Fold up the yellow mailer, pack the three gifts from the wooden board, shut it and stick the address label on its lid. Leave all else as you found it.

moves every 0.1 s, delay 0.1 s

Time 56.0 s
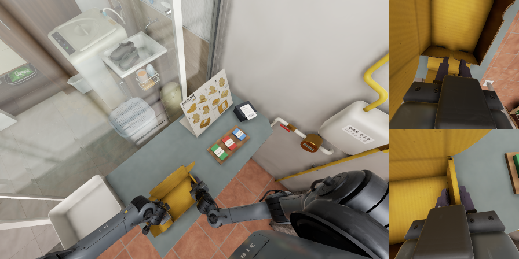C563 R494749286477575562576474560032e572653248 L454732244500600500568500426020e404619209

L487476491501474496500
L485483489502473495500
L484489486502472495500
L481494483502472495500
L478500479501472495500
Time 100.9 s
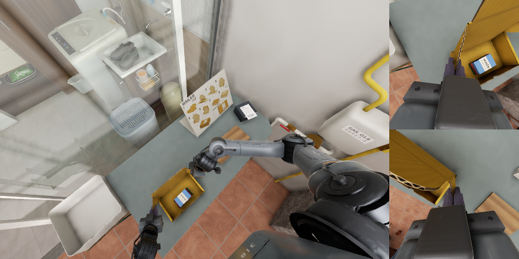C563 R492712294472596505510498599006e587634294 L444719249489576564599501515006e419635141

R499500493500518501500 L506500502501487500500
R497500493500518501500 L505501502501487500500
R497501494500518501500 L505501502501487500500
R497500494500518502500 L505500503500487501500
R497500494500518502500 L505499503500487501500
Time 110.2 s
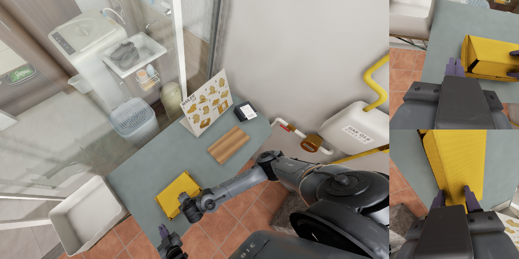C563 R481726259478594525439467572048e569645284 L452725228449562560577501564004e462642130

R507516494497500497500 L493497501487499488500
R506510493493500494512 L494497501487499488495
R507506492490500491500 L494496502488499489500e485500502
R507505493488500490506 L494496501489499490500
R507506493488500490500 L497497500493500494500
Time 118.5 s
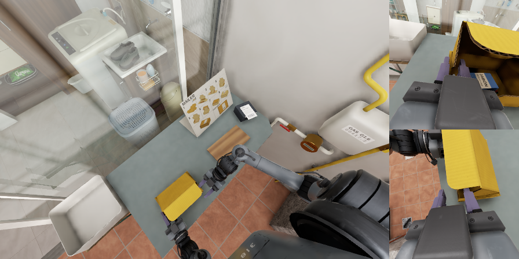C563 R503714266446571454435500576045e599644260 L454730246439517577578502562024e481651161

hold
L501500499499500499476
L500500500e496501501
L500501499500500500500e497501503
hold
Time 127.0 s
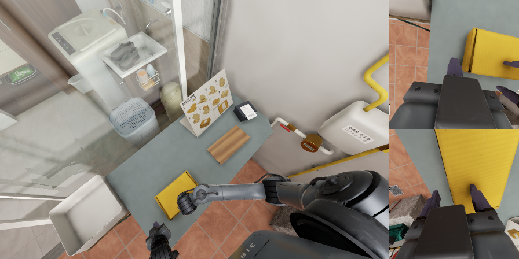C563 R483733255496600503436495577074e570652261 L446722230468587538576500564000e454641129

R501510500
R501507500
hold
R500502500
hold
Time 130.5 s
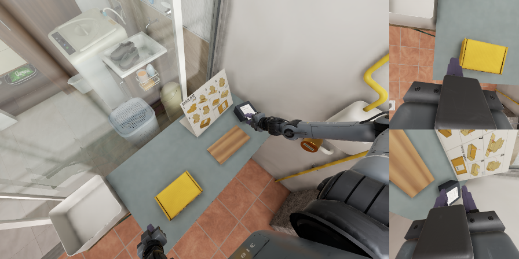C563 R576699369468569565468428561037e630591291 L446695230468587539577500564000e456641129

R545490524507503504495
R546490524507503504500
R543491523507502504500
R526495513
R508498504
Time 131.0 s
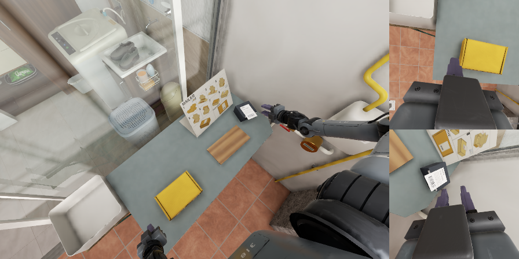C563 R600694382466558574476418553032e631590290 L446695230468587538577500564000e456641129

hold
hold
R499501499
R499505499e501506497 L500504500e497504501
R500511500e501513497 L500511500e497511501
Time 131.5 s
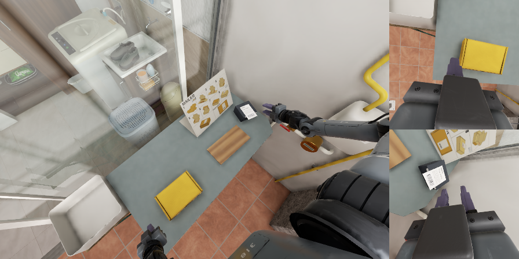C563 R601694382466558574476418553032e631590290 L446695230468587539576500564000e456641129

R500518500e500519499 L499518500e499518500
R500523500e500525498 L500524500e499520499
R500526500e499528497 L500526499e498520499
R500524500e499524499 L500523499e499520499
R500521500e500521500 L500520500e500520500
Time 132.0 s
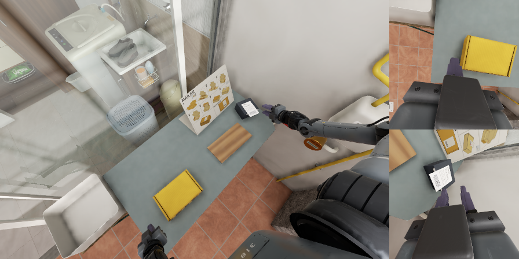C563 R601695382466558574477418553032e631592288 L446697230468587538576500564000e454640129

R500520500e500520500 L500520501e500520500
R500520500e500520500 L500520500e500520500
R500519500e500519500 L500520500e500520500
R500519500e500518501 L500519500e500520501
R500516500e500515503 L500516500e502521501
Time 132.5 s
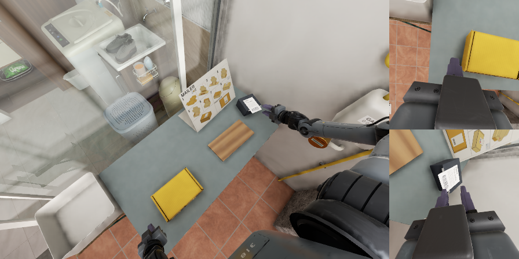C563 R601695382466558574476418553032e631592288 L446697230468587538577500564000e454640128

R500510501e501508504 L500510500e503518502
hold
hold
hold
R500501499
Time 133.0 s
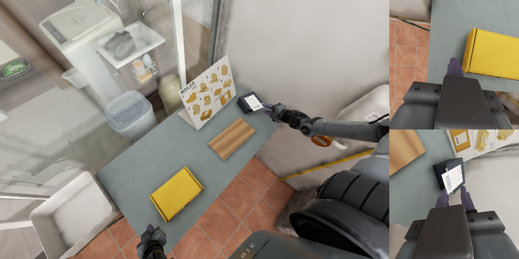C563 R601693383466558574476418553032e632590289 L446695230468587538577500564000e455641129

hold
R501503501503500501500
R501510504509500504500
R501517505513500506500
R500520505514500507500
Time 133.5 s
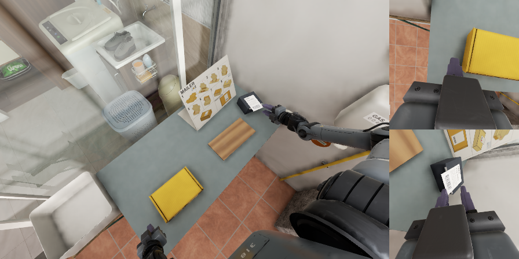C563 R601696384464549579480413545032e631598285 L446695230468587538576500564000e455641129

R499519508515501507500 L500500501
R498518511515501507500
R495517513514500506500
R491513519511500504500
R490509521507501503500
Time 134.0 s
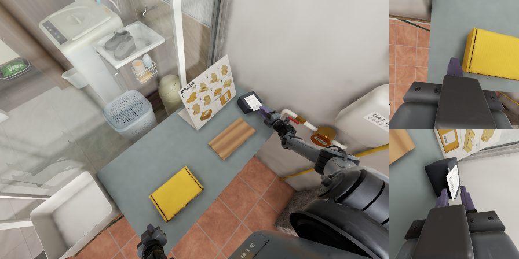C563 R600706390459522589491402520032e612629280 L446695230468587538576500564000e455641129

R494504513
hold
hold
R502500500500500500468
hold
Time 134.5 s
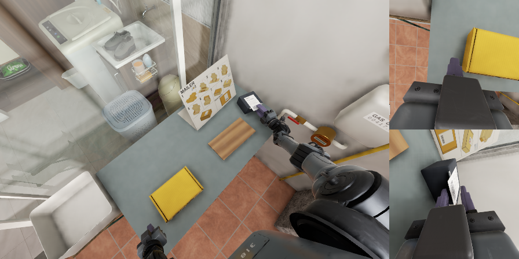C563 R598708394460517590493401516032e596635287 L446695230468587538576500564000e455641129

R500500500
hold
hold
hold
hold
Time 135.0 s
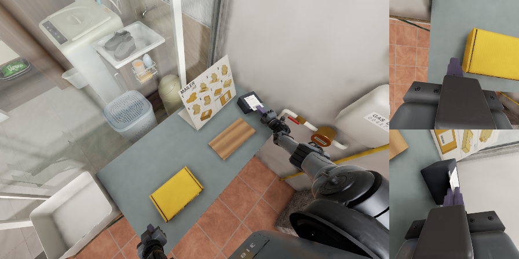C563 R598708394460517590493401515000e596635287 L446695230468587538577500564000e455641129

hold
hold
hold
R503492496
R505482492
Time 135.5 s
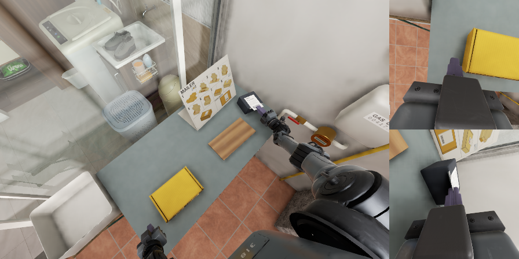C563 R598707394460517590493401515000e596635287 L446695230468587538577500564000e455641129

R507471485
R503462481
R488469473500498500500
R473483465
R465493461500498500500
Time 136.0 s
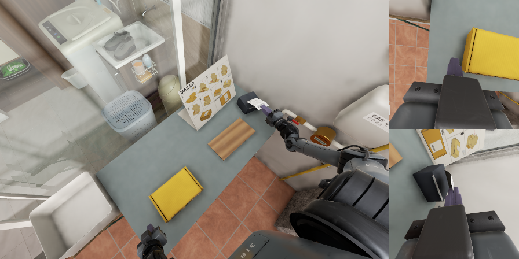C563 R596692383459518589492402516000e622620276 L446695231468587539577500564000e455641129

R463496461500497500500
R463497462500497500500
R463498462500497501500
R463499462501497501500
R463500462501497500500
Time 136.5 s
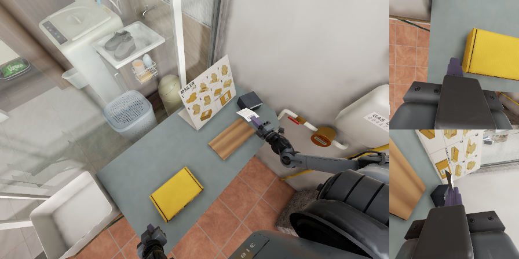C563 R577690364456518588492402517000e630613270 L446695230468587538577500564000e455641129

R463500462500497500500
R464500462500497500500
R464500462500497500500
R463500462
R463500462500498500500e493512488
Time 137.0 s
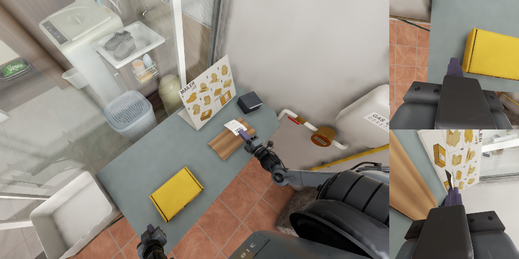C563 R555690340451518585491402516000e629617263 L446695230468587538577500564000e455641129

R463500462500497500500
R463500463500497500500
R463501462500497500500
R463500462500497500500
R463500462
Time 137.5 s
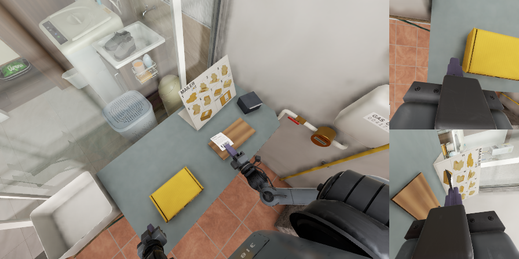C563 R534691319448519583489402516000e624625255 L446695230468587538576500564000e455641129

R463500462499498500500
R463500462499497500500
R464500462500497500500
R464500462500497500500
R463500462500497500500
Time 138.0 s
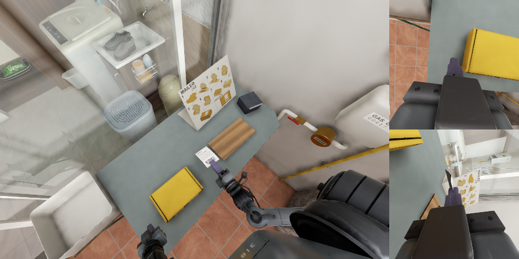C563 R515690300445520581489402516000e615635243 L446695230468587538576500564000e455641129

R463501462500498500500
R464500462499498500500e475514481
R464500462499497500500
R464500463500497500500
R463500462500498500500
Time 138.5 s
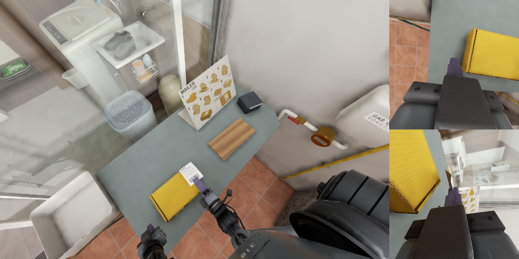C563 R494690279441520578488402516000e601642231 L446695230468587538576500564000e455641129

R463500462500498500500
R465500464500497500500
R478500477
R493500492
hold
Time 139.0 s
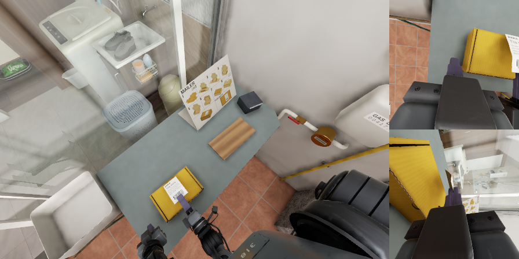C563 R476690260438520576487402515000e586646220 L446695230468587538576500564000e455641129

hold
hold
R501516499 L505502518499501495500
R503530498 L510504537498501490500
R503528498 L511503544499501488500
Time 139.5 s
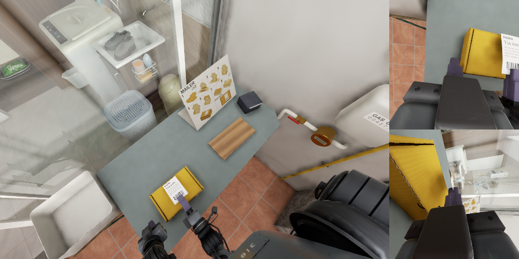C563 R476693260438520576487402516000e585646220 L447696233471588538577498564000e455643132

R503522497 L512503542499501488500
R503518495 L513505539497501489500
R504514497 L515506541497501489500
R502508499499500499500 L519508539497502490500
L522511535495502492500
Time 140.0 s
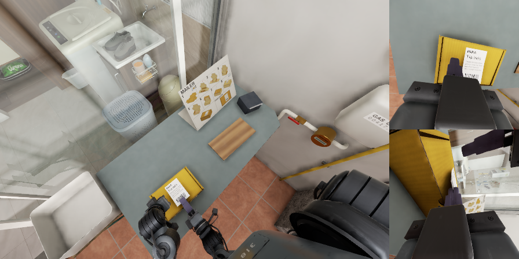C563 R478706258438520576487402515000e580646218 L455699259493594534576483563000e467651152

R500500500 L523512533494501493500
L522513530494501494500
L516512518
L505511505
L499511499
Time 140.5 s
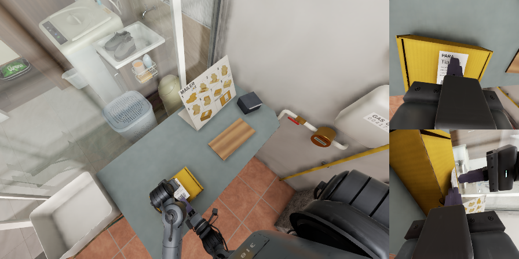C563 R478706258438521576487402516000e580646218 L466706273503597525576481563000e474653173

L500510499
L501506500
hold
hold
R500498500500500500511
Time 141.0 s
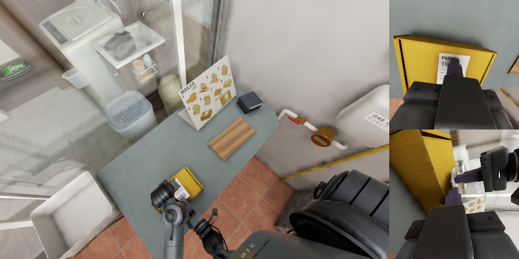C563 R478706258438521576487402516000e580646218 L466708273503597525576481563000e477653173

R500497500
hold
hold
hold
R503499497
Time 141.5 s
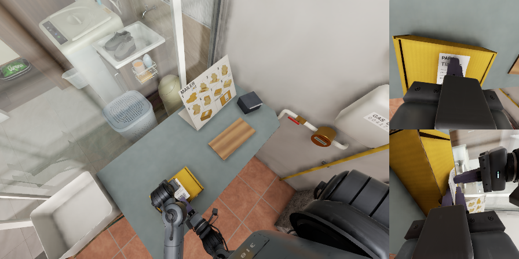C563 R478705258438521576487402516011e581646218 L466708273503597525576481563000e477653173

R515496483
R529493467 L500502499500500500500
R536488464 L500497499
R536483473 L503492497
R539482491 L512493486
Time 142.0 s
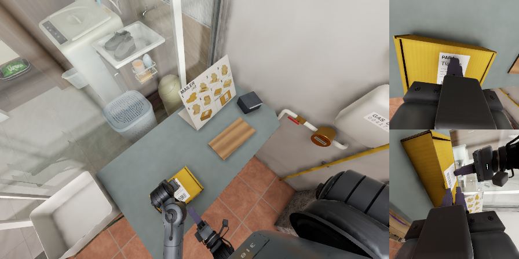C563 R488702247438521575486402516011e589642213 L466708273503597525576481563000e476653173

R543483508 L520498476
R545484518 L516507482
R541485520501500501500 L506512495
R524490515e521491516 L501509501
L499503499
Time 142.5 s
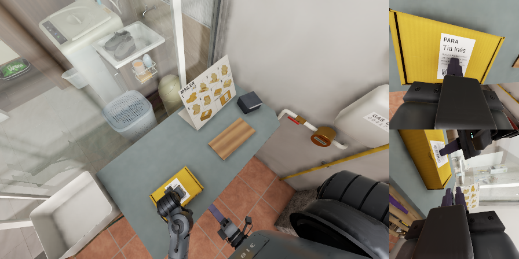C563 R513692251438521575487402516011e610632219 L472709266503597525575481563000e476652165

L499497498
L501491496
L511493486
L520499477
L516507481
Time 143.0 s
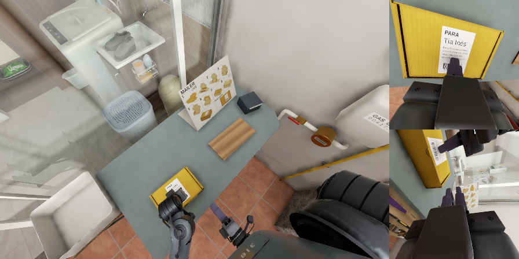C563 R513692251438520576487402516011e612632221 L475706262503597525576481563000e473653163

L505512494
L500509501
hold
hold
R510493508500500500519 L497485499501500500510
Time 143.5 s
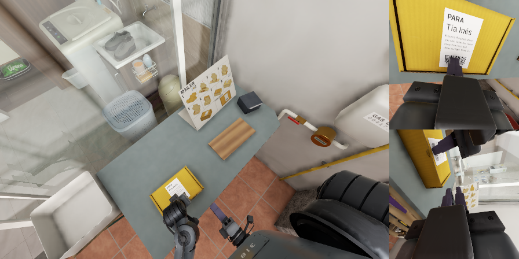C563 R513692251438520576487402516011e611632221 L478709258503597525575481563000e475652158

R519485516500500500539 L493469494501500501518
R522483519 L485471485503500502500
R519485516 L475481475504499504534
R512491508 L472487468505498504500
L470489469505499504540
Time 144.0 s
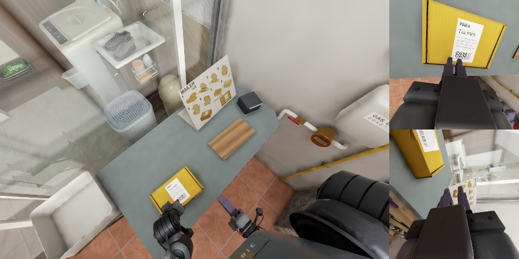C563 R522684259438521575487402516027e621626228 L470697250499595530576481563018e458651152

L471490469505499504500
R500500500 L472491472505498505500
L483495482503499504500e529483475
Le514494492
L499500501
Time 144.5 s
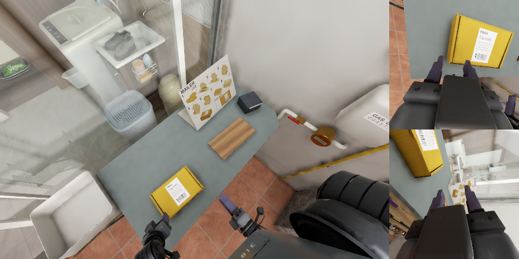C563 R523684259438520576487402516050e622626229 L457693237492592537576481562050e474641130

hold
hold
hold
hold
hold
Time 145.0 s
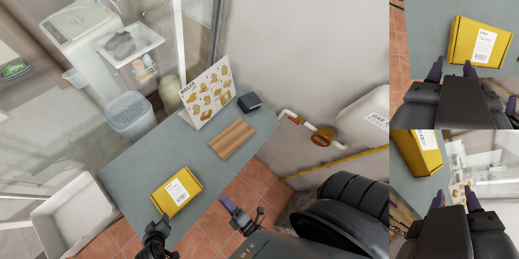C563 R523684259438520576487402516050e622626229 L457693237492592537576481562050e474641130

hold
hold
hold
hold
hold
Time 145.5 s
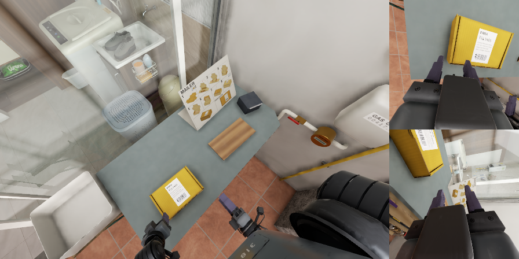C563 R523684259438520576487402516050e622626229 L457693237492592537576481562050e474641130

done
